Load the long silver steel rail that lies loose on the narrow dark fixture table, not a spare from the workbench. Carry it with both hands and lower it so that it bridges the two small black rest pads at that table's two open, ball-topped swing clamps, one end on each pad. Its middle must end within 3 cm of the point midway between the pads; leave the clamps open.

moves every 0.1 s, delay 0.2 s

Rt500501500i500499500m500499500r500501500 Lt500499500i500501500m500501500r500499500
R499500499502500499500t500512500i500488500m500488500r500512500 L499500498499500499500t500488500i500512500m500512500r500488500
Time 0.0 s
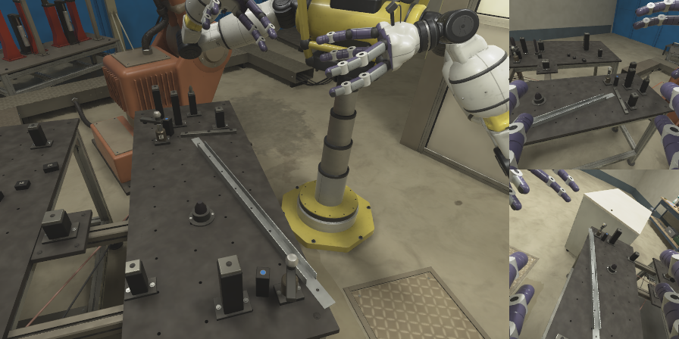C537 R488573544521542412419457460202t529383735i529616735m471616735r471384735e418623680 L554584488405531507505493600202t529617735i529383734m471383734r471617734e705648456

R498499496505501497500 L498501495498500498500i500512500m500512500r500488500
R497498493509501495500t500510499i500489499m500489499r500511499 L496502490496499497500t500490500i500511500m500511500r500489500
R496498490513501493500t500506499i500490499m500490499r500510499 L495502486494499496500t500494500i500511500m500511500r500489500
R494498487517503492500t500505500i500489500m500489500r500511500 L493503482492499495500t500495500i500511500m500511500r500489500
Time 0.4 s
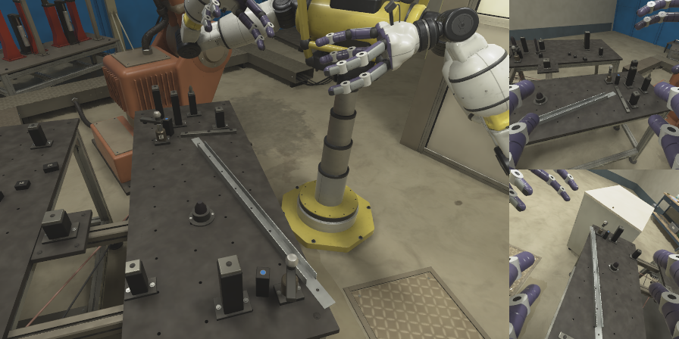C537 R488573543522547414417463459183t529396735i529604735m471604735r471396735e417620676 L553584486406534506505495600183t529605735i529396735m471396735r471604735e705646455

R492499484521505490500t500506500i500488500m500488500r500512500 L492505478491499493500t500494500i500511500m500511500r500489500
R492500482523507490500t500508500i500488500m500488500r500512500 L491506474490499492500t500493500i500511500m500511500r500489500
R491502480524508490500t500508500i500488500m500488500r500512500 L490506473489499491500t500492500i500511500m500511500r500489500
R491504480524510491500t500508500i500488500m500488500r500512500 L489508472489499491500t500492500i500511500m500511500r500489500
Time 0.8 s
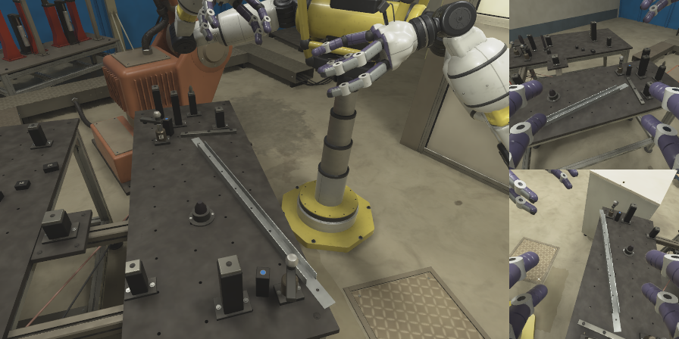C537 R485574537526565429411488457160t529404734i529589734m471589734r471411734e415607659 L550587477409542500504508600162t529596735i529409735m471409735r471591735e702638450

R491507479524513491500t500508500i500488500m500488500r500513500 L488510471489499490500t500492500i500511500m500511500r500489500
R491509477524516492500t500509500i500488500m500488500r500512500 L488513469488499489500t500491500i500511500m500511500r500488500
R491512475524518493500t500510500i500488500m500488500r500512500e505456471 L486514467487499488500t500491500i500512500m500512500r500488500e480480489
R490516473524521494500t500510500i500489500m500489500r500511500e504443483 L485517464486500487500t500491500i500512500m500512500r500488500e475480491
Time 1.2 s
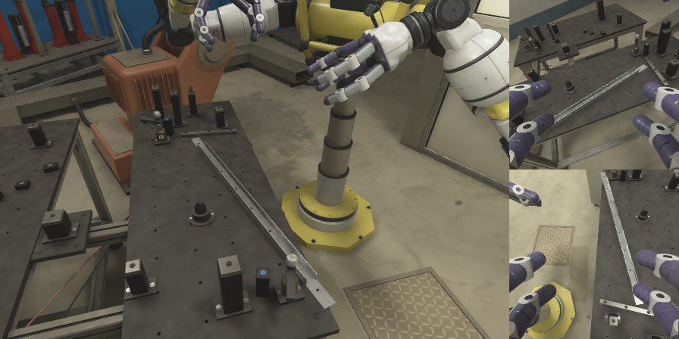C537 R481577530527583451405515473134t529415734i529574734m471574734r471426734e417594640 L545591465416554492506524597137t529586735i529423735m471423735r471577735e696629445

R489519472524524495500t500510500i500495500m500495500r500505500e505438489 L484519461485500485500t500491500i500510500m500510500r500490500
R489524471523527496500t500510500i500496500m500496500r500504500e509441486 L483523458484501483500t500490500i500505500m500505500r500495500
R487528470522530497500t500510500e512450483 L482526457484501482500t500490500i500503500m500503500r500497500
R488532470519532498500t500501500i500496500m500496500r500504500e513470479 L481528458485502482500t500490500
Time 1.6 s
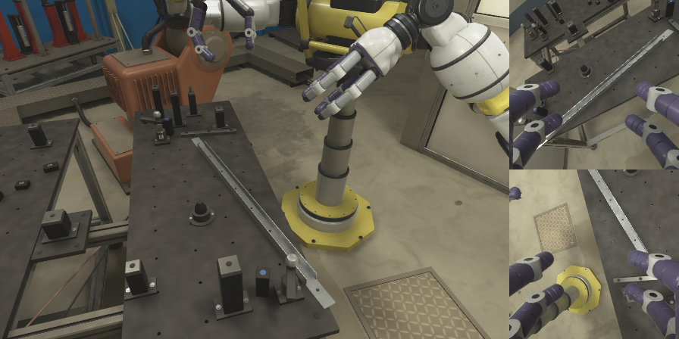C537 R477586520524594477405528513112t529428734i529565734m471565734r471435734e420570631 L539600448429568481515541590113t529574735i529435735m471435735r471564735e685620441

R488534470516535499500t500507500i500485499m500485499r500515499 L481528458485502481500t500499500i500506500m500506500r500494500
R490538471513536500500t500503500i500496500m500496500r500504500 L481531458486503480500t500493499i500516498m500516498r500484498
R491539473511536501500t500513499i500487498m500487498r500513498 L482530460486503480500t500496499i500505499m500505499r500495499
R493539475508536501500t500502500i500508500m500508500r500492500 L483530463487504480500t500497500i500495500m500495500r500505500
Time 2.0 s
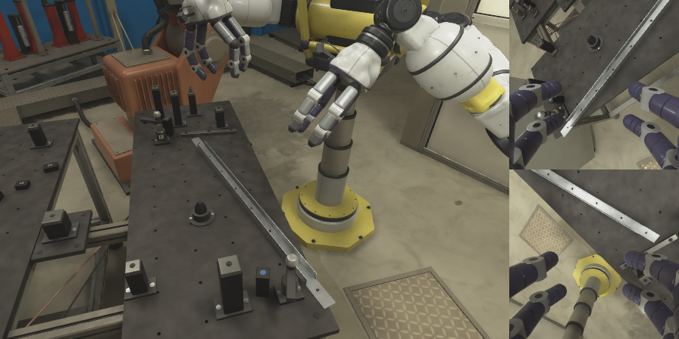C537 R472599508521598494424520562094t529436734i529555734m471555734r471445734e426562619 L532613430448580470533551579099t529566735i529442734m471442734r471558734e673611439

R493541475506537501500i500508501m500508501r500492501 L484531464488504480500
R492542477504538499500 L484532466489504480500
R494541479501538498500 L484530469490505480500
R495539482498538497500t500499500i500501500m500501500 L485528472491505480500
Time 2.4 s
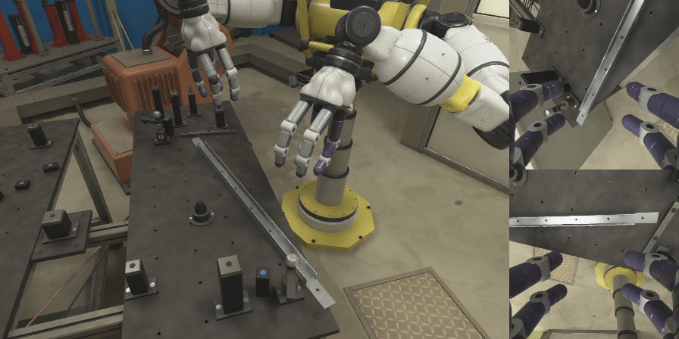C537 R469615499520598497467509594099t529438734i529562735m471562735r471438735e429566612 L527626414470587460554550568100t529563735i529438734m471438734r471562734e658603439

R496538484497538495500 L486527474492505480500e463477506
R496538486495537493500 L487526477492505480500e464473507
R497536487493537491500 L488524478493505481500e462470509
R498534490492536490500e481534533 L489522482495505482500e463474511
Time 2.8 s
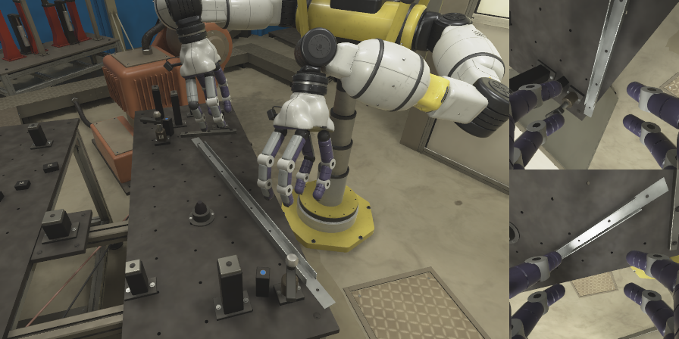C537 R467631491521597486523509597100t529437734i529563735m471563735r471437735e426574615 L522638402493588453572537558100t529563735i529437734m471437734r471562734e642594442

R500531491491536488500 L490519484496505482500e462473514
R501529494490532487500 L492518487497504484500e463480515
R501523495490527487500 L493514489497504486500e467484515
R501517498491521488500 L495511494498503489500e474489513
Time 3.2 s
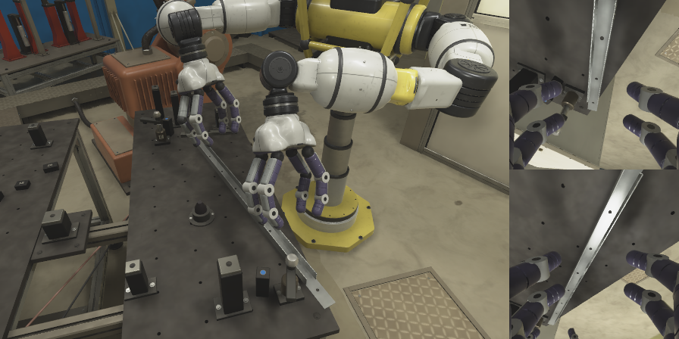C537 R467644486522592466569510572100t529437734i529563735m471563735r471437735e420585627 L519646395513585449584518552100t529563735i529437734m471437734r471562734e626583447

R502513499492515490500e492523528 L496508496499502492500e480489511
R501509500493511493500 L497505497499501495500e486491508
R502508501496507495500 L498504499500501497500e491497505
R501502499497504497500 L499501499500501498500e498501502
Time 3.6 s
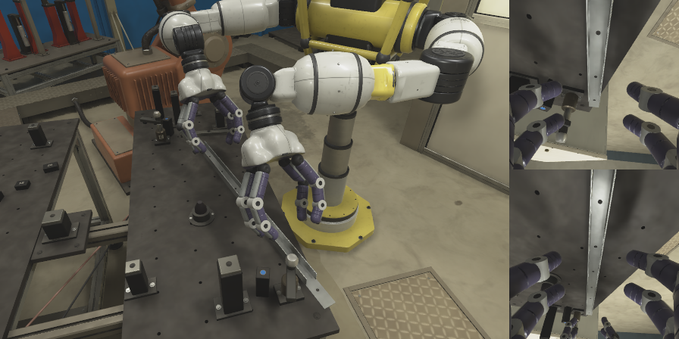C537 R467650484523585453586505551100t529437734i529563735m471563735r471437735e417593637 L519650393523582447587507549100t529563735i529437734m471437734r471562734e616579453

Le499500501
R500500500 L500500500
hold
Rt500501500i500499500m500499500r500501500 Lt500499500i500501500m500501500r500499500
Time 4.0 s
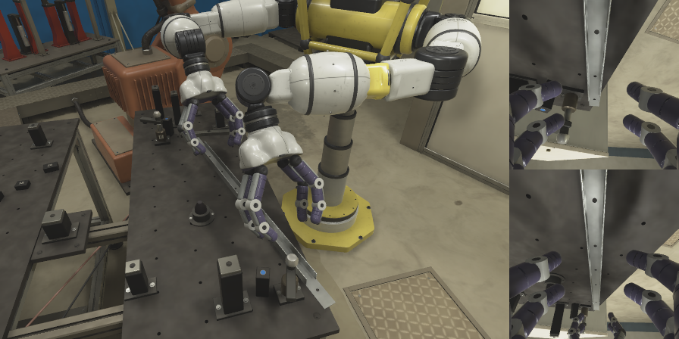C537 R467650484523583450588504548100t529437734i529563735m471563735r471437735e417595639 L519650392524581447587506549100t529563735i529437734m471437734r471562734e615579453

R501504501t500512500i500488500m500488500r500512500 L500503500t500488500i500512500m500512500r500488500
R500514500 L499513500
R499524499t500512500i500488500m500488500r500512500 L499523499t500488500i500512500m500512500r500488500
R499527499t500512500i500488500m500488500r500512500 L500527499t500488500i500512500m500512500r500488500
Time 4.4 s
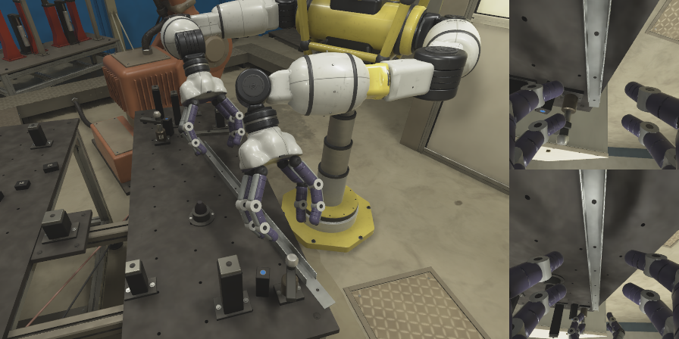C537 R467652484523583450588504548083t529446734i529555735m471555735r471446735e417596640 L518652392524581447587506549083t529554735i529446734m471446734r471554734e614580453

R500524500t500512500i500488500m500488500r500513500 L500525500t500488500i500512500m500512500r500488500
R500520500t500512500i500487500m500487500r500513500 L500521500t500487500i500512500m500512500r500488500
R500515500t500512500i500487500m500487500r500513500 L500514500t500487500i500512500m500512500r500488500
R500508500t500512500i500487500m500487500r500513500 L500508500t500487500i500512500m500512500r500488500
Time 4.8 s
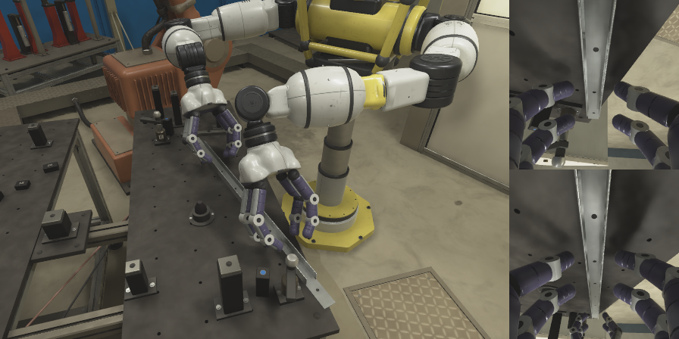C537 R467662484524583450587504548054t529461734i529541735m471541735r471460735e417601640 L518662392525581447587506549054t529539735i529459734m471460734r471540734e614585454

R500504501t500512500i500487500m500487500r500513500 L499504501t500488500i500512500m500512500r500488500
Rt500512500i500487500m500487500r500513500 Lt500487500i500512500m500512500r500488500
R499503500500500500500t500499500i500488500m500488500r500512500 L499504500t500493500i500512500m500512500r500488500
Rt500505497i500493497m500495497r500506497 Lt501496498i500507497m500504498r500496498
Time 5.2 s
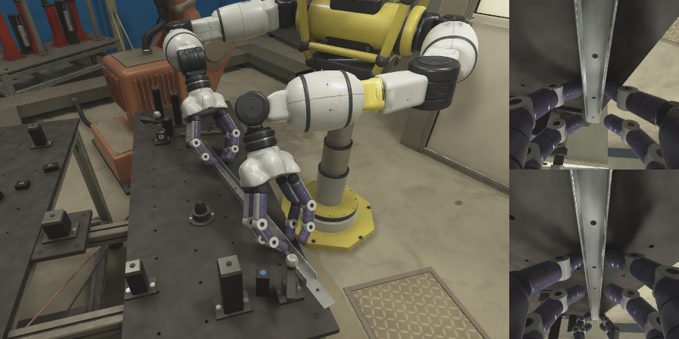C537 R467664484524583449587504548028t529473735i529527735m471525735r471476735e417602640 L518663392525581447587505549028t529525735i529472735m471474735r471526735e613585454

Rt500513494i500483492m500488493r500513493 Lt501488494i500518492m500512494r500488494
R499504499t500522492i500474488m500480489r500520489 Lt501480490i500527487m500520489r500480489
Rt500522492i500472488m500480491r500519491 Lt501478491i500529487m500520490r500480490
Rt500522492i500470488r500515494 Lt501478491i500531487m500514494r500486494
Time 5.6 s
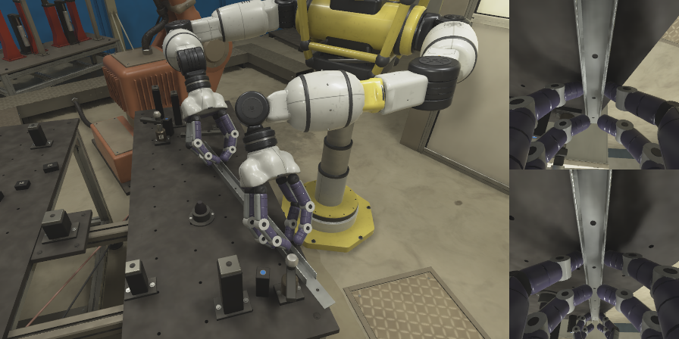C537 R467664484524583450587504548026t529474734i529526734m471511729r471490729e417602640 L518664392525581447587505549026t529525734i529473734m471488729r471511729e613586454

Rr500514494 L499503500i500531488
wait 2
R500500500 L499500500
R500496500 L499496500
R500488501 L499488500
R500478501 L500478500
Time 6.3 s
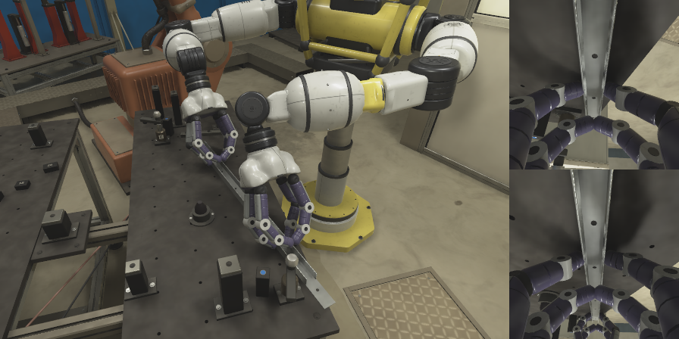C537 R467664484524583450588504548026t529475734i529526734m471511729r471490729e417602640 L518663392525581447587505548026t529524734i529473734m471490729r471510729e614585454

R500466501 L500467501
R500459500500500501500e499479496 L501460501500500502500
R500455500e499477496 L500455500
R500454501500500501500e499477496 L499454501500499501500e500470503
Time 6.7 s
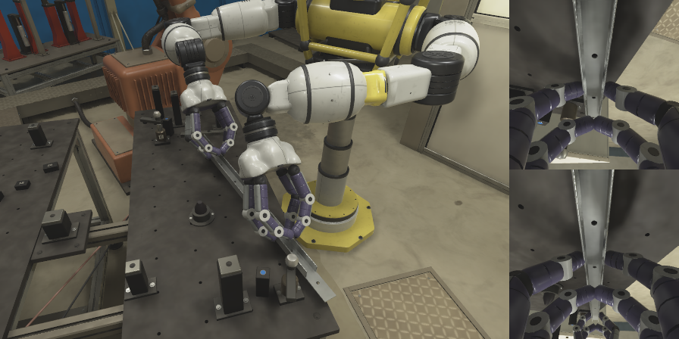C537 R467653484524583449588505548026t529475734i529526735m471511729r471490729e417597640 L518653392523581446588506548026t530524734i529473734m471490729r471510729e615579453

R498454502500500501500e499478497 L496454502500499501500e495467506
R495455503500500501500e500479497 L494455503
R493458504e499480500 L491457503499500501500e495485506
R488459505500500501500e499480503 L486459504e488481512
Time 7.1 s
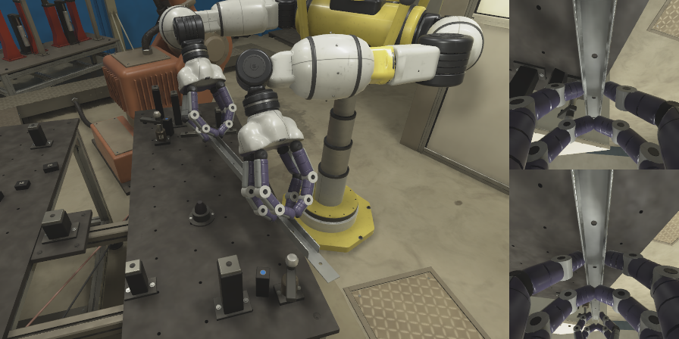C537 R466635485522583448588506548026t529475734i529526735m471511729r471490729e416589639 L517635393522581446588508548026t530524734i529473734m471490729r471510729e615568454

R481469508500501501500e497487508 L478469507499500501500
R472480511499502501500 L467479508499501501500
R467492513 L461491510499502501500
R466499514500502500500 L459500511
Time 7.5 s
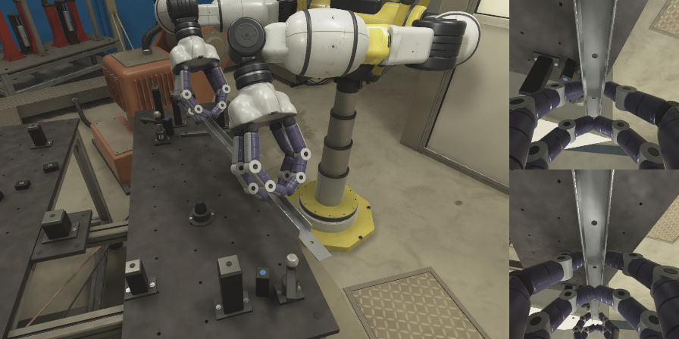C537 R459622487520583448588508547026t529475734i529526735m471511729r471490729e415583642 L508622395521581446588509547026t530524734i529473734m471490729r471510729e607561461

R467505514500502500500 L460505511498502501500
R468509513500502501500 L461509511
R473515511500502501500 L467515509497502501500
R480521508500502501500e498507513 L475522506
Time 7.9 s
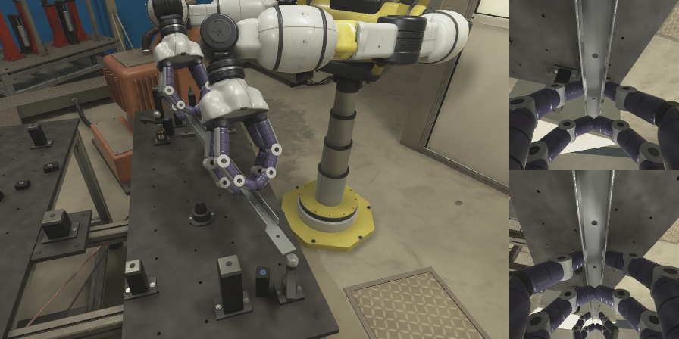C537 R445624493519582447589508545026t530475734i529526735m471511729r471490729e414585650 L492624399519582446589509545026t529524734i529473734m471490729r471510729e589564475

R490523505e498506510 L486524503498502501500e491516506
R497521502e499507507 L494521501
R501518502e500508501 L500520501
R500513500e500504501 L500515499
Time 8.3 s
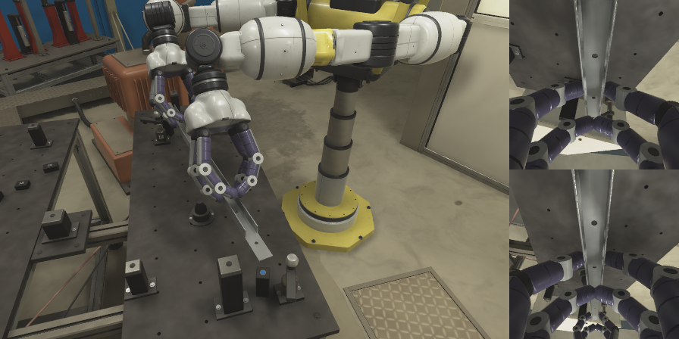C537 R439634495518582446590508544026t530475734i529526735m471511729r471490729e413589655 L485633401519581444590509543026t529525734i529473734m471490729r471510729e582571482

R501509501e500501500 L500510500i501531487
R500507501 L500506501i501531487
L500502500i501531487
R500500501 L501500501501499501500i501531487
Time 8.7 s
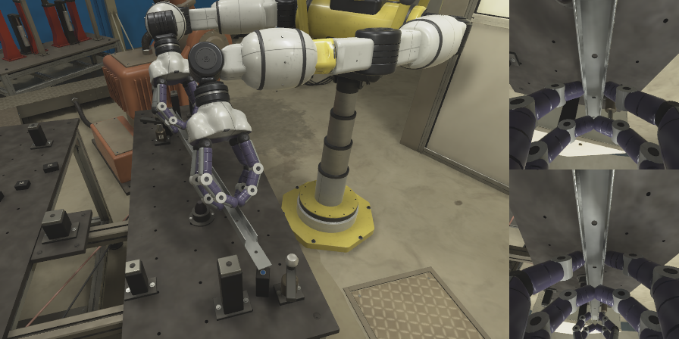C537 R439638495518582446590509543026t530475734i529526735m471511729r471490729e413591656 L484638400518580443590510543026t530524734i529473734m471490729r471510729e583573480

Li502531487
Li502531487
Li502531487
R500501500 L500501500i502531487
R498505500 L500505500i502531487
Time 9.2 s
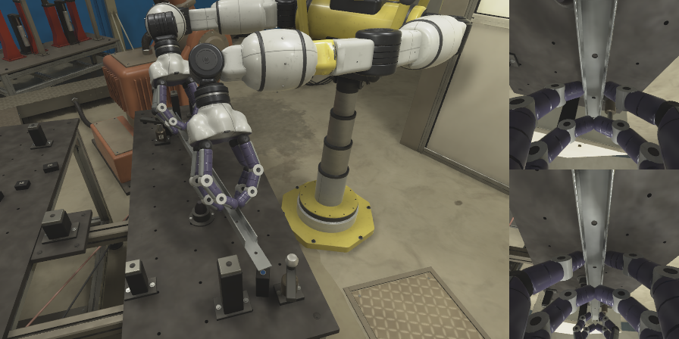C537 R439639495518582446590509543026t530475734i529526735m471511729r471490729e413591656 L485639400518581444590510543026t530524734i529473734m471490729r471510729e583573480

R497509499 L499509501500499501500i502531487
R496510499501499500500 L499510501i502531487
R497509499 L499509501500499500500i502531487
R498507500 L500507500i502531487
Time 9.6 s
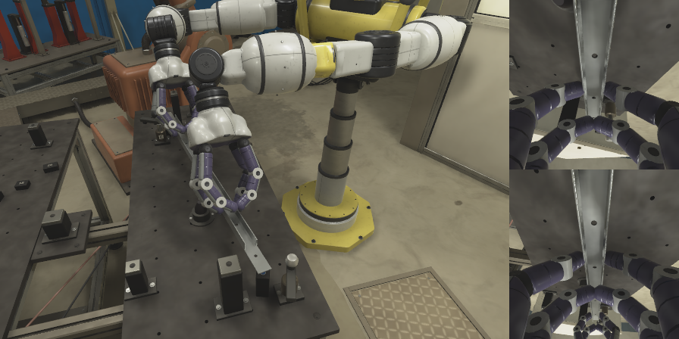C537 R438643495518583447589509544026t529475734i529526735m471511729r471490729e413593655 L484642400518581444589511544026t530524734i529473734m471490729r471510729e583575480

R499506501 L500505501i502531487
R499504501 L500503501500499501500i502531487
R500501501 L500502500i502531487
R500502500 Li502531487
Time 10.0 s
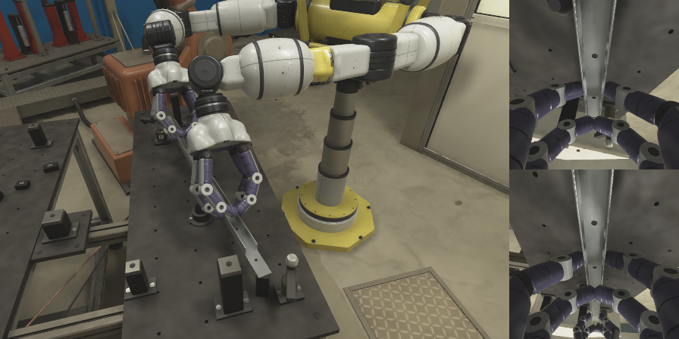C537 R437645494518583447589509544026t529475734i529526735m471511729r471490729e413594655 L484645400518581444589510544025t530524734i529473734m471490729r471510729e582577481

R500502500 L500502500t500478492i502531488
R500502500500500500500 Li502531488
Li502531487
Li502531487
Rt500519492i500470488 Lt500480492i502530488
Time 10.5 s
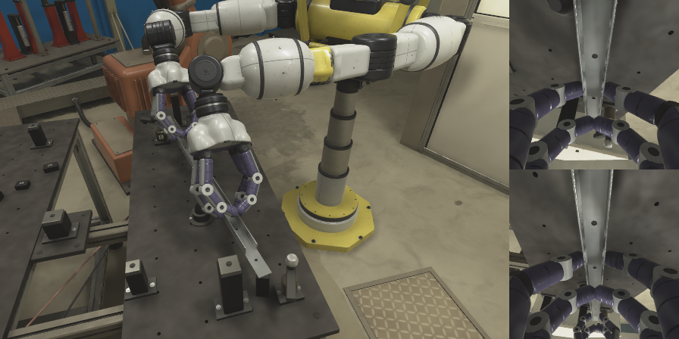C537 R437645494518583447589508544026t529475734i529526734m471511729r471490729e413594655 L484645401518581444589510545025t529524734i529473735m471490729r471510729e582577481

R500504500t500509497i500485495m500493497r500506497 L500504499t500490497i501515495m500506498r500494498
Rt500499500i500500501m500501500r500499500 Lt500501500i500500501m500499500r500501500
R500504500t500498500i500503500m500502500r500498500 L500504499t500503500i500498500m500498500r500502500
R500505500t500497499i500505500m500504500r500496500 L500505499t500505500i500497500m500496500r500504500
Rt500490499i500511499m500516502r500483502 Lt501511500i500490499m500485502r500516502
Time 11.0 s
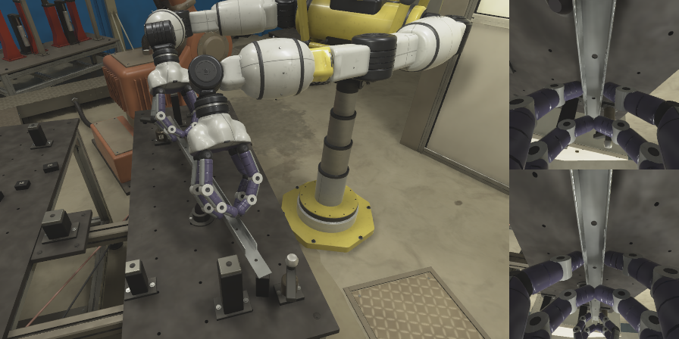C537 R437646494518583447589508544029t529473735i529527735m471512729r471489730e413594655 L484645401518581445589510545028t529525735i529471736m471488729r471511729e582577481

R500500500t500479500i500523500m500530504r500468504 L500500501t501522499i500476498m500470504r500531504
R500494500t500472500i500528500m500539504r500461504 L499494501t501528500i500471499m500461505r500539505
R500489500t500480500i500519500m500530503r500470503 L500490501t500520500i500481500m500470503r500530503
R501483501t500491500r500483501 L501483501m500482501
